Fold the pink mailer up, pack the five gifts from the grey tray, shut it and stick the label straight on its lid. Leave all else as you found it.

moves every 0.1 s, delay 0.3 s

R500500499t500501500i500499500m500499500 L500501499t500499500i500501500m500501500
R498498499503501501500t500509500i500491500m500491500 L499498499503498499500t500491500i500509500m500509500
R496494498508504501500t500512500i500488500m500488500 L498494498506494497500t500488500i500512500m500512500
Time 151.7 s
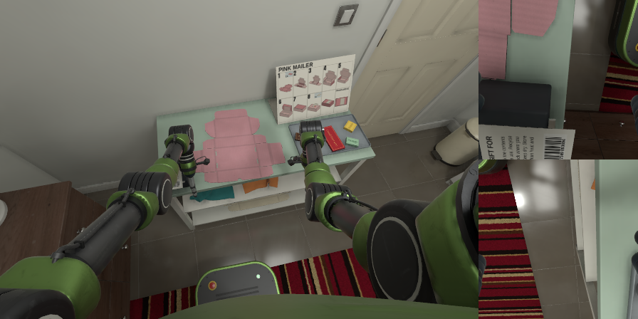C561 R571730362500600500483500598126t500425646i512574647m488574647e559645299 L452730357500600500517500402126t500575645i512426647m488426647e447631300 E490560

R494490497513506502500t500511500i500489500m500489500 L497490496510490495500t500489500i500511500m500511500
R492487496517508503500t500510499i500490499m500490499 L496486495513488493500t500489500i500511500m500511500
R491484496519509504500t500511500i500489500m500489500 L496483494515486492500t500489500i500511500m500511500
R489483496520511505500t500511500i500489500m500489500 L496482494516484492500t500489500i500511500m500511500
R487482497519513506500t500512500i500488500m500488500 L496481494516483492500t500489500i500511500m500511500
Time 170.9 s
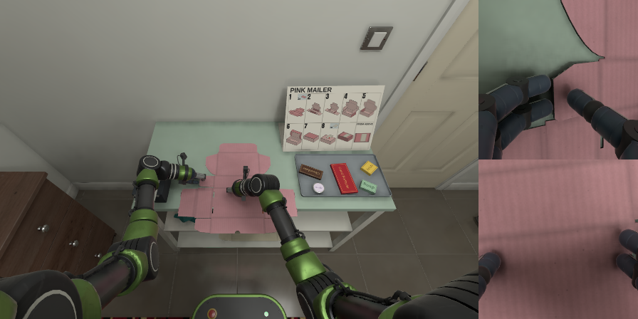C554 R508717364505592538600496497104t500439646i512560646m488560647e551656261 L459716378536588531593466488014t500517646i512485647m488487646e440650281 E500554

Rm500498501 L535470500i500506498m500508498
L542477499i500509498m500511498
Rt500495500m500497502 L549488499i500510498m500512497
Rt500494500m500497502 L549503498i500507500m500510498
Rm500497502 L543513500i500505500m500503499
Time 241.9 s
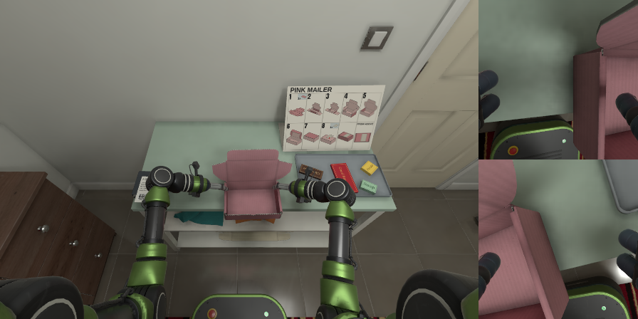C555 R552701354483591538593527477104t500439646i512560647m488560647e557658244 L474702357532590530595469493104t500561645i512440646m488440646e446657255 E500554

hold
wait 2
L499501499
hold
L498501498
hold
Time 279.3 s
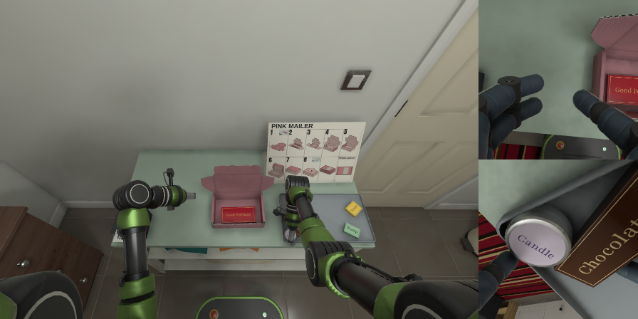C555 R563741326522595476540514591105t500455646i512598631m488555640e560650276 L452686341500590544600500502026t500522645i512479646m488479647e452657232 E500554

Rm500471512
hold
hold
hold
hold
hold
hold
hold
hold
R506500522
hold
hold
hold
hold
hold
R506500522502505515500
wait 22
Rt500487500i500422514m500486514
Rt500475500i500427519m500496515
Rt500471499i500433521m500503514
hold
R507500524t500490498
Ri500431521
Ri500434521
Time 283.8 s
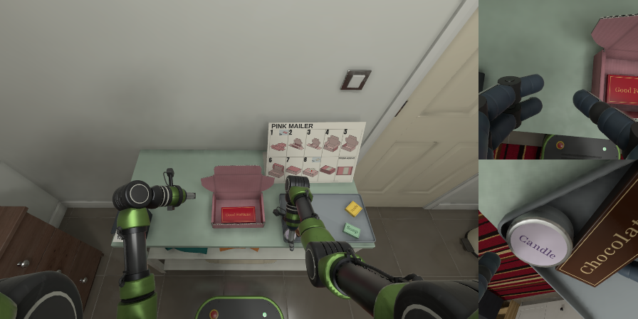C555 R563741325522594475541514590126t500433646i512599631m488557640e560650276 L452686342500590544600500502026t500522645i512479646m488479647e452657232 E500554

Ri500433520 L506503504
hold
Ri500435518
hold
Rm500495510
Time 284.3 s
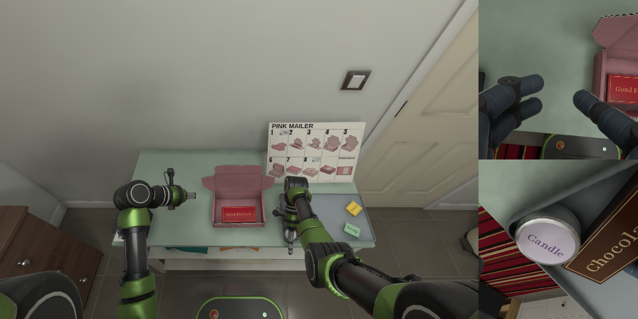C555 R563741326524594475542513590126t500423644i512595635m488562643e561651277 L453686342500590544600499502026t500522645i512479646m488479647e453657233 E500554

hold
Rm500494509
R510501531e514477542 L506500505e498498512
R510494531m500494509e514470542 L506493504e498491512
R510484531e514462540 L506483504e498482512
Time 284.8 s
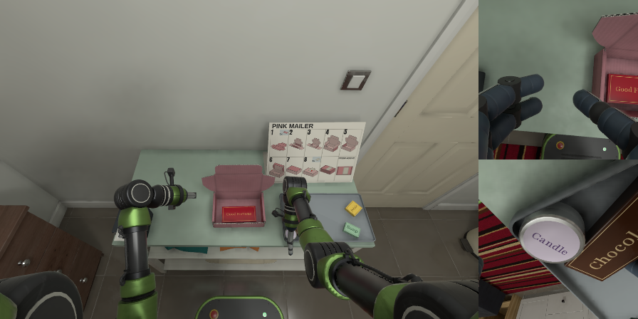C555 R563740326527593475542512590126t500423644i512592637m488565645e561651278 L453686343500590544600499502026t500522645i512479646m488479647e453657234 E500554

R510474533m500493508e514457539 L506474504e498476513
R509465538e513454540 L506470503e498473514
R507456541m500489504e511450543 L503469501e498472514
R504453540m500493502e509446549 L500474496e498470513
R500456538m500507496e507449553 L497484493e498475513
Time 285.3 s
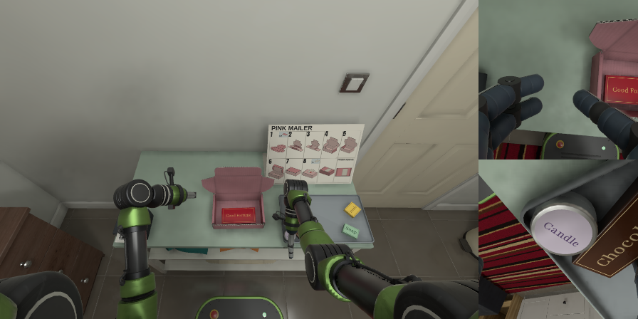C555 R563743321522594473540517590126t500423644i512591638m488575648e560651274 L452686342499590544600500502026t500522645i512479646m488479647e452657232 E500554

Ri500486501m500513494
Ri500529496m500515493
Ri500539494m500513493
Ri500535493m500511494
Ri500519494m500510494
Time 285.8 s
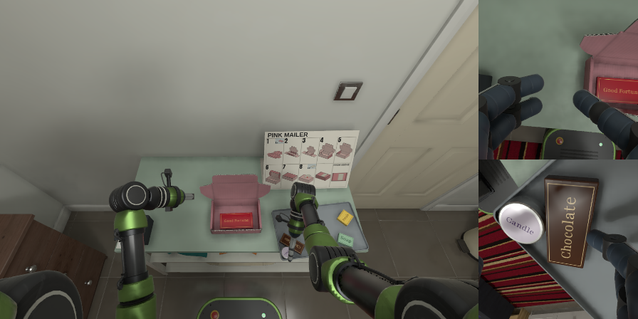C555 R560745319509596472542522588108t500423644i512533653m488564652e558651271 L449685339499590544600500502026t500522645i512479646m488479647e448657227 E500554

Rm500508495
R503497498501502501500t500504501i500496499m500497497
R510500494503507501500t500511501i500487500m500489498
R519504491506513502500t500512501i500487501
R526508488507517503500t500512500i500495500m500494498
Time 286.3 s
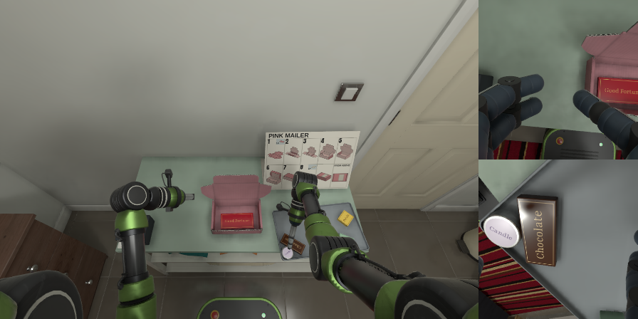C555 R560742327508597476542518589126t500423644i512574646m488573649e559649275 L450686338499590543600500502026t500522645i512479646m488479647e449657226 E500554

R528511486508519503500t500504500i500497500
R528513483508519503500t500502500i500499500m500501500
R526511482508519503500t500507501i500493501m500494501
R524509481507519502500t500502500i500499500m500498500
R523508481507519502500t500508501i500494501m500494501
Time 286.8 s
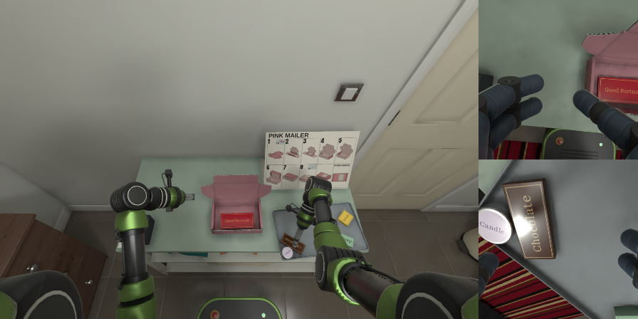C555 R568743325501598482556514581107t500438646i512562647m488561647e563652268 L450686339499590544600500502026t500522645i512479646m488479647e449657227 E500554

R522507480507520502500t500499499i500501499m500502499
R521506480507520501500t500498499i500502499m500501499
R520504479507520501500m500502499
R519503479507519501500i500502500
R519501479507519501500
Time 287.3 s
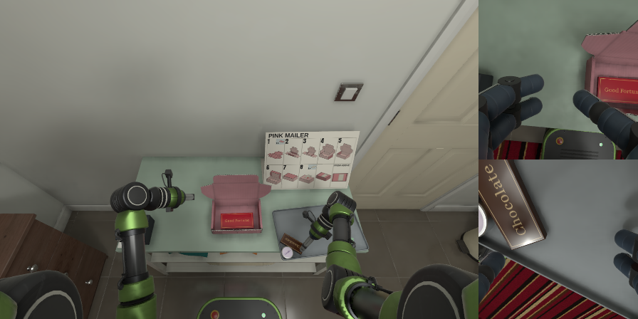C555 R578747318494600493576510564097t500443646i512556647m488558648e565655256 L450686339499590544600500502026t500522645i512479646m488479647e449657227 E500554

R518500479507520500500
R517499479507520500500
R516499479507520500500
R515497479508520500500
R514496479507520500500
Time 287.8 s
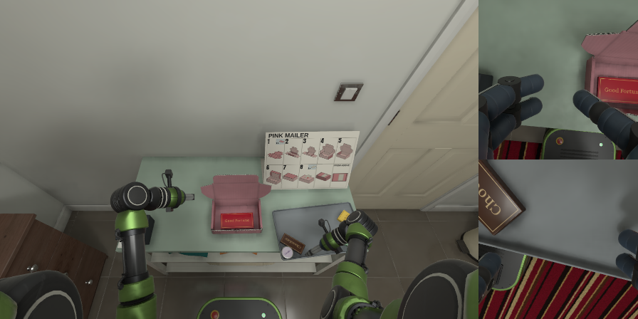C555 R586747310492600505591506540103t500440645i512560647m488559647e563657245 L450686339499590544600500502026t500522645i512479646m488479647e449657227 E500554

R513495479507520499500
R512495480506518499500
R508496486505513499500
hold
hold
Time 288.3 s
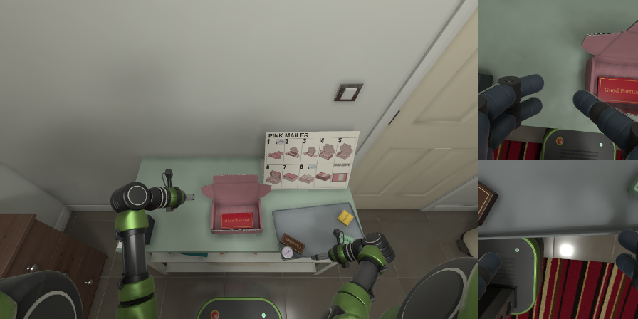C555 R592745303494598517599503513103t500440645i512560647m488559647e556657235 L450686339499590544600500502026t500522645i512479646m488479647e449657227 E500554

hold
R500514498496500500500
R500526499492500499500
R499533504489500499500
R499530509489500498500
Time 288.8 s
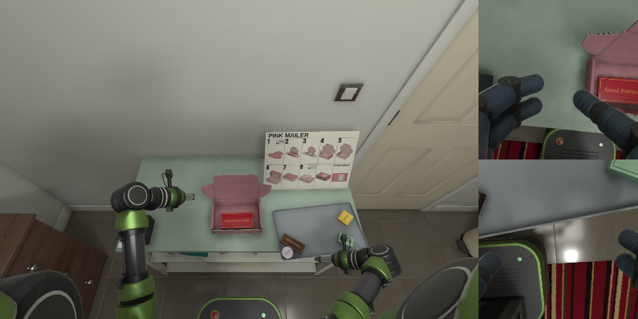C555 R594744300497598522600502501103t500440645i512560647m488559647e552657232 L450686339499590544600500502026t500522645i512479646m488479647e449657227 E500554

R498519515493501499500
R497510518496502499500
R497503520499504500500
R497501521500505500500 L499501498
R497500522501505500500
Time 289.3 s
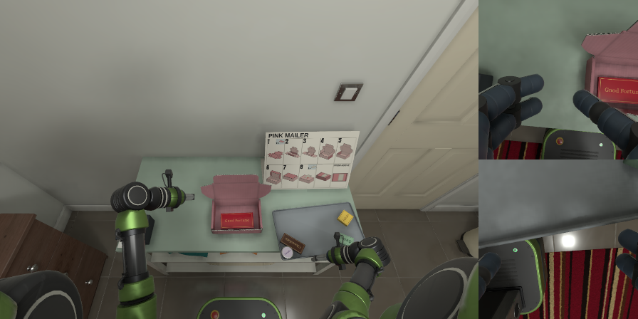C555 R594755302499600509600501501103t500440645i512560647m488559647e559657239 L450686339499590544600500502026t500522645i512479646m488479647e449657227 E500554

R497500523501505500500
R497500522501505500500
R497500520500505500500t500500501
R497500515500504500500
R498500511
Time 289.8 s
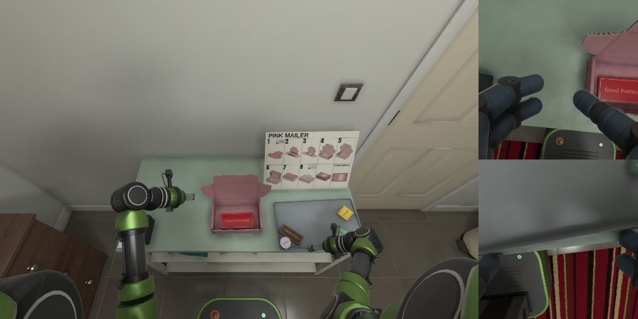C555 R593755311500600508600501495103t500439645i512560647m488559647e563657243 L450686339499590544600500502026t500522645i512479646m488479647e449657227 E500554

hold
R500499501501501500500
R500490497502501500500
R500479493503500500500
R500470492504500500500t500499500i500499500
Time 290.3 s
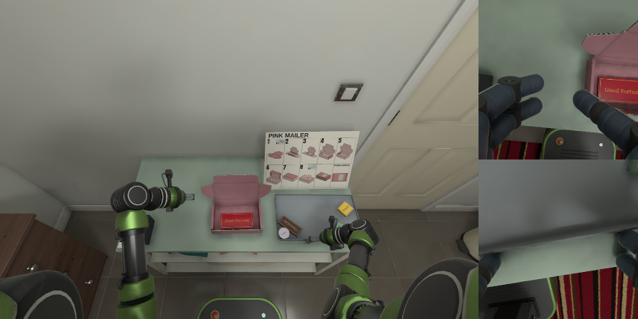C555 R592755318500600508599501490103t500439646i512560647m488559647e565656247 L450686339499590544600500502026t500522645i512479646m488479647e449657227 E500554

R500468494504500500500t500503500i500496500m500497500
R500477496503500500500t500507501i500494501m500494501
Rt500500499i500501500m500501500
R500497499
R500500499t500496499
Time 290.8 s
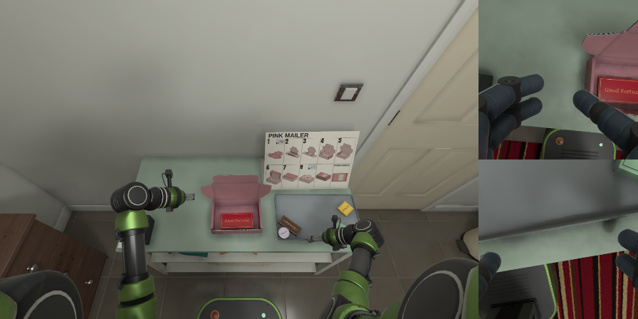C555 R592747317500599512599501489102t500439646i512559647m488559647e560657241 L450686339499590544600500502026t500522645i512479646m488479647e449657227 E500554

hold
hold
R494499504499493500500t500509500i500492500m500492500
R487497511498486499500t500512500i500488500m500489500
R482496517498480499500t500512500i500488500m500489500
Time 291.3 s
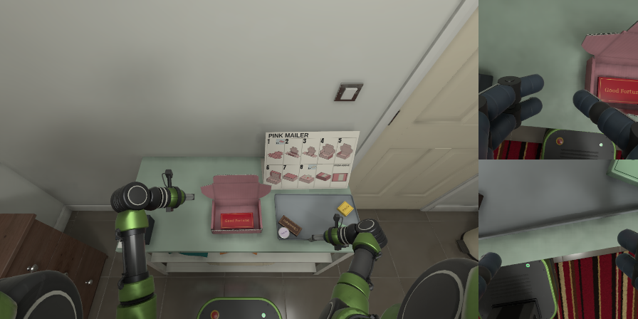C555 R592744317500599513599501490103t500440645i512559647m488559647e559657239 L450686339499590544600500502026t500522645i512479646m488479647e449657227 E500554

R481496518497478499500t500512500i500488500m500489500
R481496518497477499500t500511500i500489500m500488500
R481496518497477499500t500504500i500497500m500497500
R479497517497478499500t500513498i500490499m500490499
R477497516497478499500t500501500i500499500m500499500
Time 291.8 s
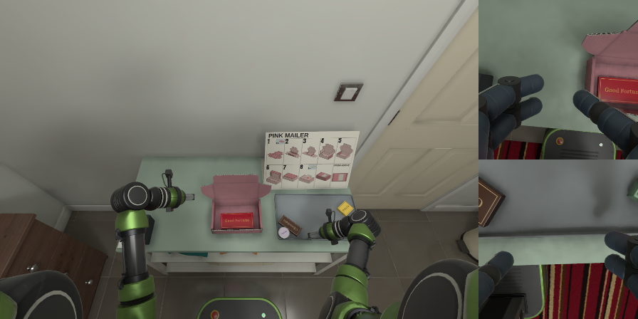C555 R587743321499599511600500508078t500453646i512547647m488548647e562657244 L450686339499590544600500502026t500522645i512479646m488479647e449657227 E500554

R473499515497478499500t500512498i500490499m500490499
R469501513496477499500t500497500i500500501m500499500
R465504511496478499500t500497500i500501500
R464506509497479499500t500494501
R473505505498485499500m500502500
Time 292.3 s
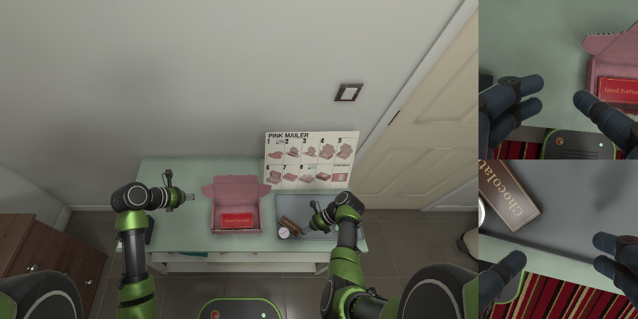C555 R578741329498600506592499540057t500464645i512537646m488538646e564656253 L450686339499590544600500502026t500522645i512479646m488479647e449657227 E500554

hold
hold
hold
R500500498
hold
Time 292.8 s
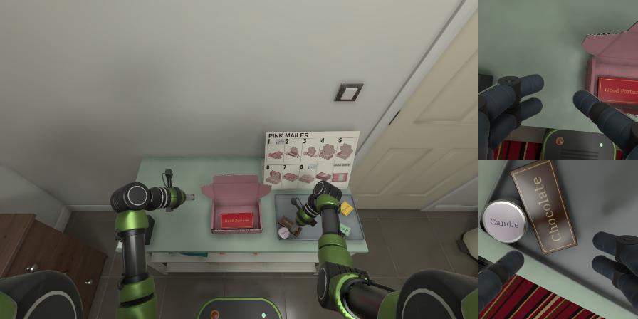C555 R566743333500600501578500562060t500461645i512538646m488538646e563654260 L450686339499590544600500502026t500522645i512479646m488479647e449657227 E500554

R500504498500497500500t500503500i500498500m500498500
R500509498500491500500t500512498i500491499m500491499
R500515498499486500500t500504500i500497500m500497500
R500517498499483499500t500514498i500489499m500489499
R500519497499485499500t500496501i500502501m500502501
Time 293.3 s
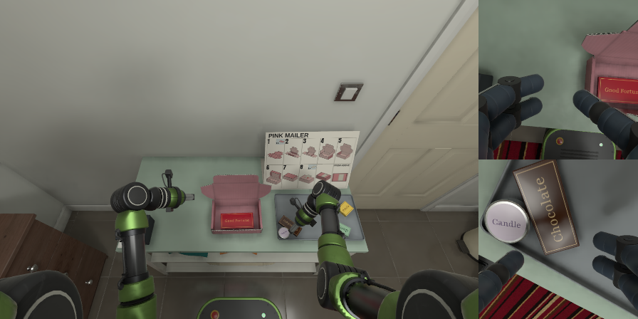C555 R566743333499600501578500563060t500461645i512538646m488538646e562654260 L450686339499590544600500502026t500522645i512479646m488479647e449657227 E500554

R499520497
R499519496
R499516497
R500510497
hold
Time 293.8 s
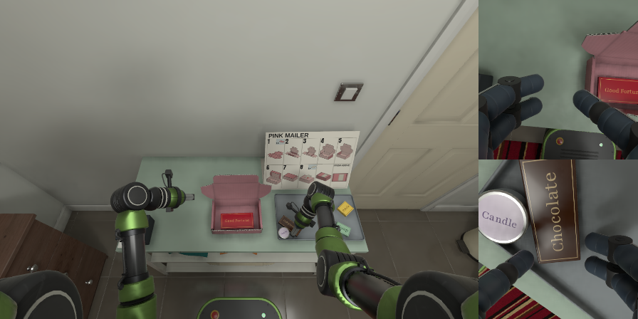C555 R566751332500600500564500577048t500467645i512533647m488532646e563652267 L450686339499590544600500502026t500522645i512479646m488479647e449657227 E500554

hold
hold
Rm500501500
Ri500501500
hold
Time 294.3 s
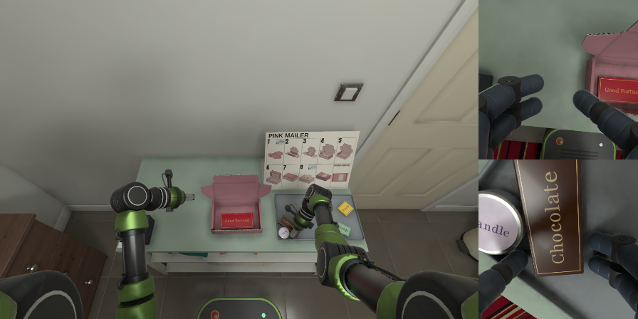C555 R566755333500600500563500578053t500464645i512535647m488534647e564650271 L450686339499590544600500502026t500522645i512479646m488479647e449657227 E500554

hold
Rt500504500i500496500m500496500
Rt500512500i500488500m500488500
Ri500488502m500488501
R504500517503500501500t500504500m500500502 L502500500
Rt500501500i500502506m500504504
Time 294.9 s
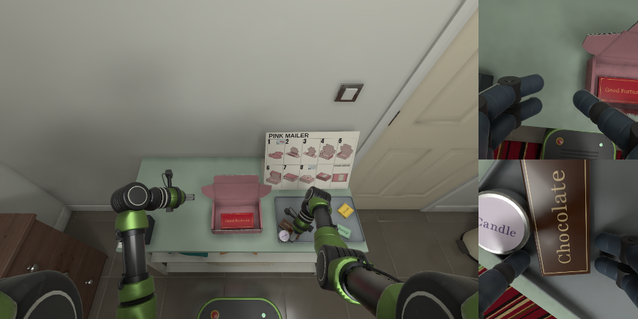C555 R565756326500600494563504578056t500468645i512541644m488541645e564651270 L450687339499590544600500502026t500522645i512479646m488479647e450657227 E500554

Rt500503499i500501505m500503503
Rm500503504
R508497546510500500500
R502501500501500500500 L502499498
hold
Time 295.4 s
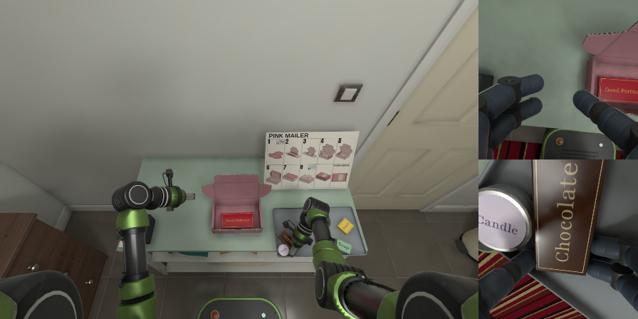C555 R563757314500599485563511577042t500473645i512533639m488531641e563654262 L450687340499590544600500502026t500522645i512479646m488479647e450657229 E500554

R503500506502500501500
R508499543510500501500
R512489567513500501500
hold
hold
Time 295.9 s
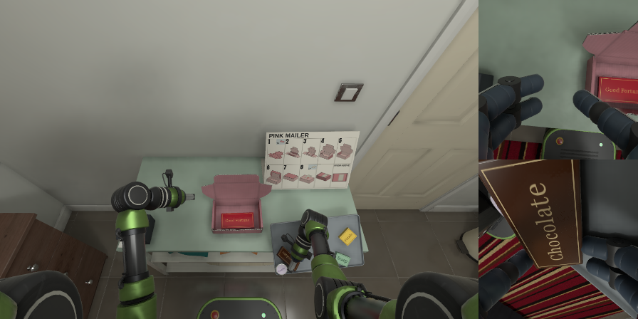C555 R561760299501597477563517576043t500468646i512524642m488533645e561656254 L450686340499590544600500502026t500522645i512479646m488479647e450657229 E500554

R505491549
R505494543507499500500
R505496536t500519498i500521507m500508503
Rt500521496i500510505m500505503
Rt500518495i500493499m500489498
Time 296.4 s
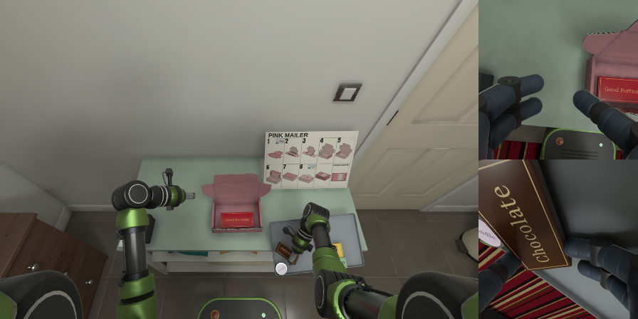C555 R562757309500598483563513576042t500459647i512514639m488523643e562655259 L450686341499590544600500502026t500522645i512479646m488479647e449657231 E500554

Ri500491499
Rt500517496i500489499m500487498
hold
hold
hold
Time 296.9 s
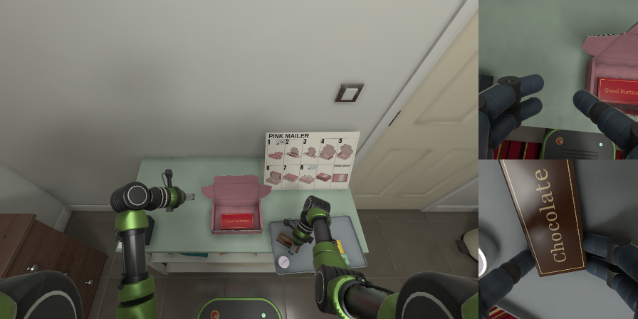C555 R563755315501599488563509578040t500472645i512528644m488531645e561654259 L450686339499590544600500502026t500522645i512479646m488479647e449657227 E500554

hold
R500503496 L500500498
R500500496e504488528 L500497498e496498518
R500497496e504486528 L500495498e496495519
Re504485528 Le496495519
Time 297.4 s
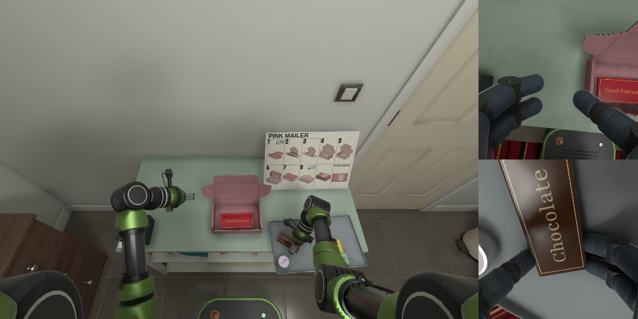C555 R563755315500599488563509577040t500472646i512528644m488531646e561654259 L450686339499590544600500502026t500522645i512479646m488479647e449657227 E500554

hold
R500499498 L500501498
hold
R500499498t500515496i500487497m500486497
hold
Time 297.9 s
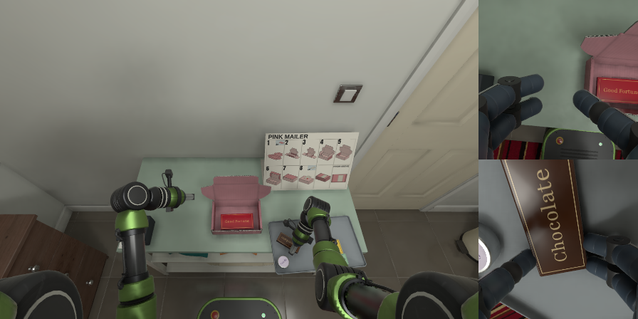C555 R563756315500599487563510577040t500473646i512529645m488531646e561654260 L450686339499590544600500502026t500522645i512479646m488479647e449657227 E500554

hold
R500498498 L500500498
R500493498e504486525 L500494498e496495519
R500485498e504477525 L499486498e496486519
R500477498e504469525 L499478498e496478519
R500474498e504466526 L499476498e496475519
R500477498e504469526 L500480498e496479519
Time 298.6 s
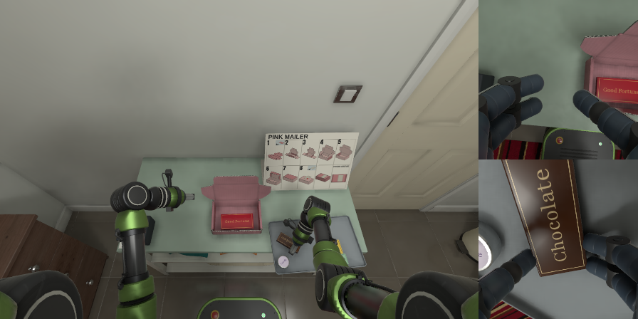C555 R563756315500599487563510577040t500473646i512529645m488531646e561655260 L450686339499590544600500502026t500522645i512479646m488479647e449657227 E500554

Re504478526 L500488498e496487520
R500494498
hold
hold
R497488499501507500500
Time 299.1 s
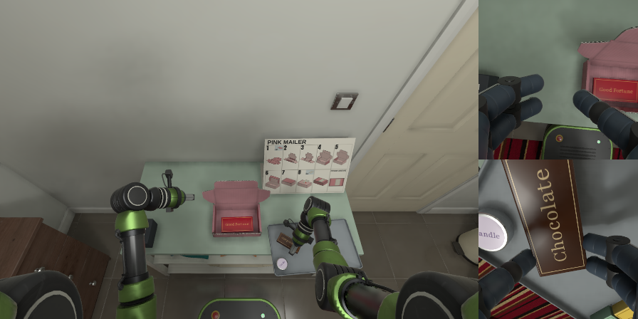C555 R563756315500599487563510577040t500473646i512529645m488531646e561654260 L450686339499590544600500502026t500522645i512479646m488479647e449657227 E500554

R495478501502513499500i500487495m500486496
R491469502503518499500
R488468504503519499500
R482469505503519500500
R477471508503519500500
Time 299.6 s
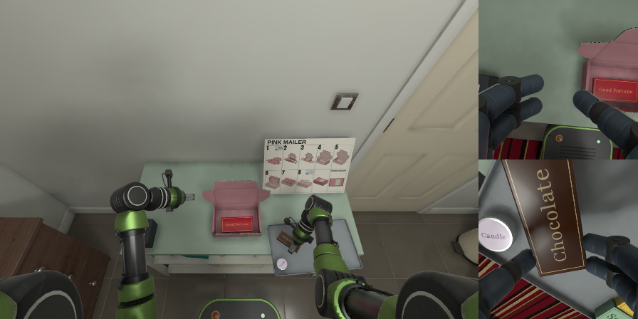C555 R562752315500599488569509572040t500473646i512528645m488531646e561655256 L450686338499590544600500502026t500522645i512479646m488479647e449657226 E500554

R471474510503519500500
R467475511504519499500
R463476512504520499500
R462476512504520500500
R461476513503520500500
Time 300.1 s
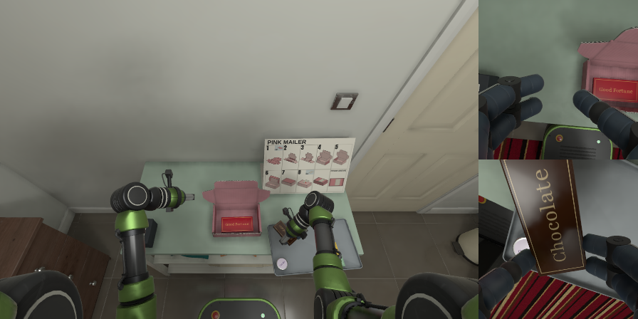C555 R553739319498600493586505550040t500472646i512528644m488530646e559657246 L450686339499590544600500502026t500522645i512479646m488479647e449657227 E500554

R461476513503519500500
R458476514503519500500
R455477514504518500500
R452479513503517500500
R449482513503515500500
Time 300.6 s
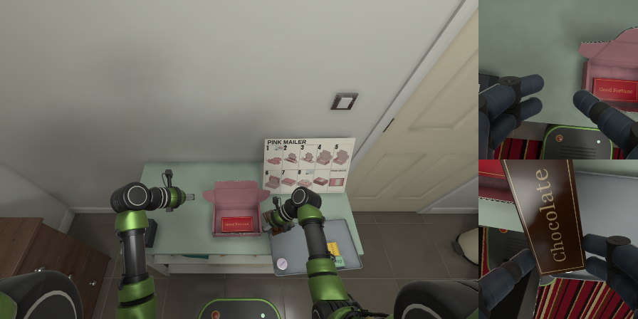C555 R538729325499600498597501524040t500472646i512528644m488530646e557657241 L450686339499590544600500502026t500522645i512479646m488479647e449657227 E500554

R447485512502512500500
R446487512502509500500
R445489511502508500500
R445490511502507501500
R445490510502507501500
